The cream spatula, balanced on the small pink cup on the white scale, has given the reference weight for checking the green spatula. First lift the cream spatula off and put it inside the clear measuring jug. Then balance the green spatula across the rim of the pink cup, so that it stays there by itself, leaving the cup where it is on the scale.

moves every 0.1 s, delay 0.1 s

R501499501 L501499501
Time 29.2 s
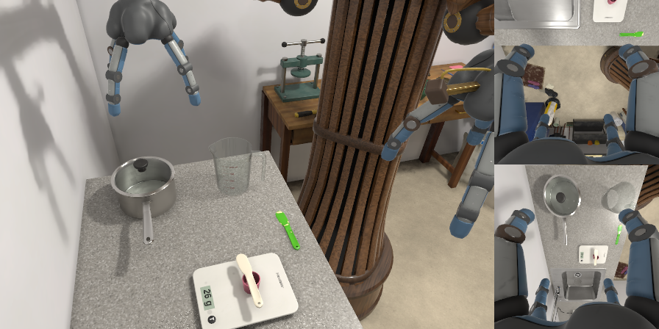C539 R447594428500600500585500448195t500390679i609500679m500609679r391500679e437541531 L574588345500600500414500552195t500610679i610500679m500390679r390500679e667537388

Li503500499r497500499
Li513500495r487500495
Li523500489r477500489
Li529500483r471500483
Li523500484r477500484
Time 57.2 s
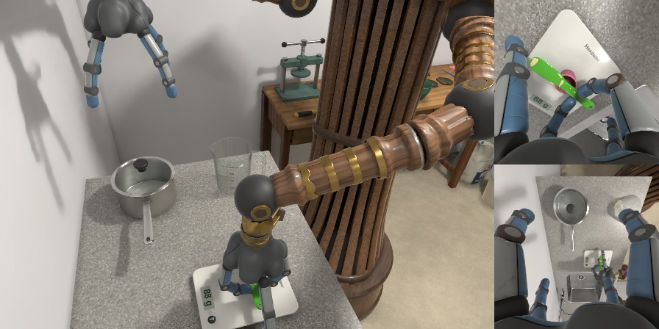C539 R434593436500600500585500448195t500390679i609500679m500609679r391500679e435543539 L500687364500600500597500524011t500516662i626500673m500484663r378500675e598585387

Lt500499500i502500499m500501499
Lt500501500i500500501m500499500
Lt500502500m500498500
Lt500503500i499500501m500498500
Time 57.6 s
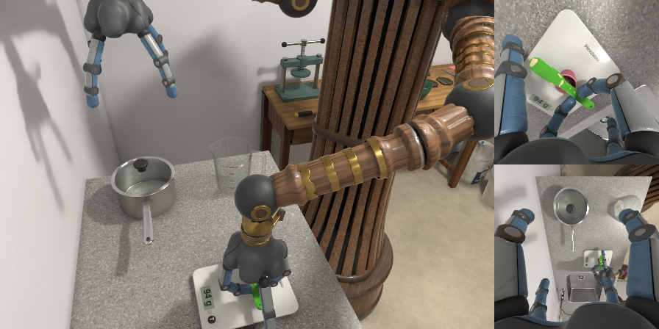C539 R434594436500600500585500448195t500390679i609500679m500609679r391500679e435543539 L500687364500600500597500524012t500516663i626500673m500484662r378500675e598585387

Lt500505500i504500497m500495500r494500497
Lt500509500i512500491m500490500r485500491
Lt500514500i515500489m500485500r484500490
Li514500489r488500492
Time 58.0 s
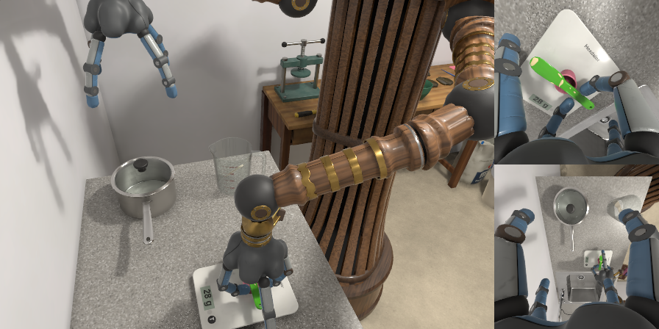C539 R434594436500600500585500448195t500390679i609500679m500609679r391500679e435543539 L500687364500600500597500524026t500524663i632500668m500477662r369500669e598585387

Li510500492r493500495
Lr494500495
Lr494500494
L502498500i502500498
L502491500r495500496
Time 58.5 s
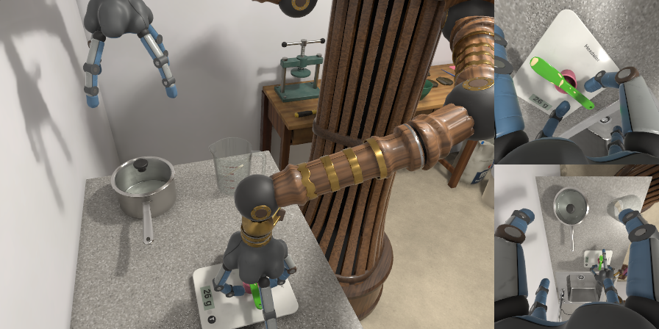C539 R434594436500600500585500448195t500390679i609500679m500609679r391500679e435543539 L500687364500600500597500524045t500533663i645500659m500467662r358500661e598585387

L501483501r497500497
L501476501r497500497e497487501
L502472501r495500496
L502464501r495500496
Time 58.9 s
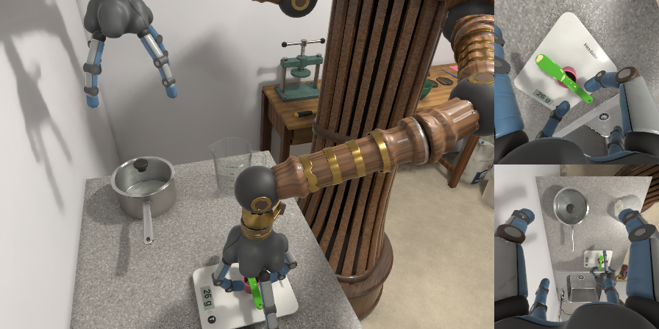C539 R434593436500600500585500448195t500390679i609500679m500609679r391500679e435543539 L500680364500600500597500524046t500533663i646500657m500467662r359500662e599581387

L502458501
L501458500r496500496e498481502
L501464501r498500498e495482503
L501471501
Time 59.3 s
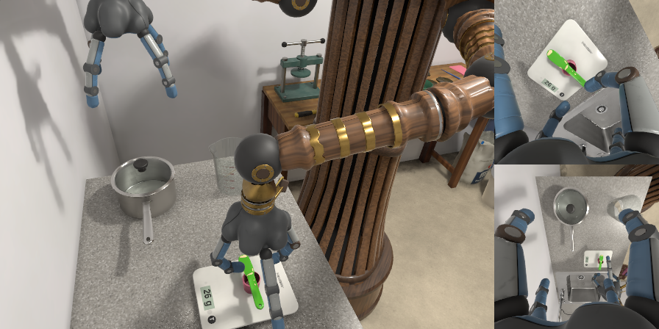C539 R434594436500600500585500448195t500390679i609500679m500609679r391500679e435543539 L500664364500600499597501524046t500533663i646500657m500467662r355500659e601571386

L502479500
L502490500
hold
hold
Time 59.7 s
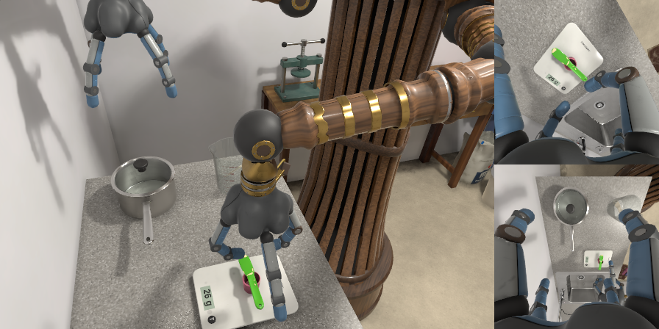C539 R434593436500600500585500448195t500390679i609500679m500609679r391500679e435543539 L500654364500600500597500524046t500533663i646500657m500467662r354500657e602566386

hold
hold
hold
hold
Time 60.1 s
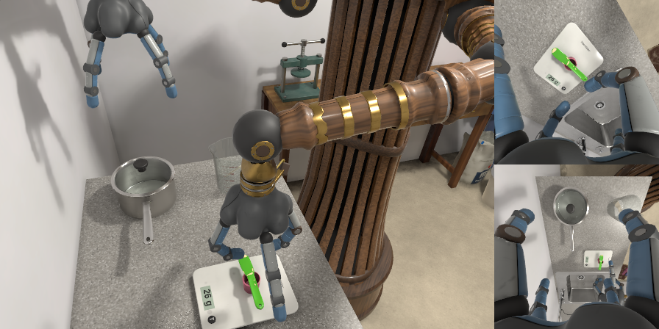C539 R434594436500600500585500448195t500390679i609500679m500609679r391500679e435543539 L500654364500600500597500524046t500533663i646500657m500467662r354500657e602567386

hold
hold
hold
hold
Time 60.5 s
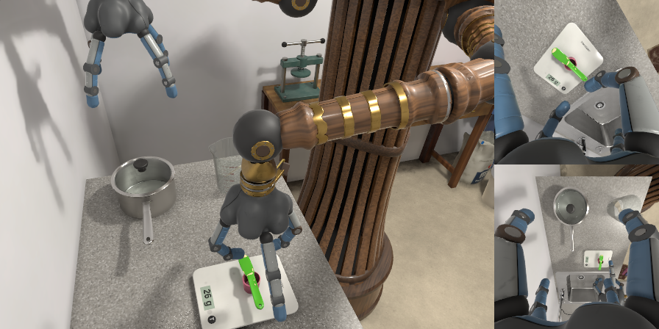C539 R434594436500600500585500448195t500390679i609500679m500609679r391500679e435543539 L500654364500600500597500524046t500533663i646500657m500467662r354500657e602567386

done
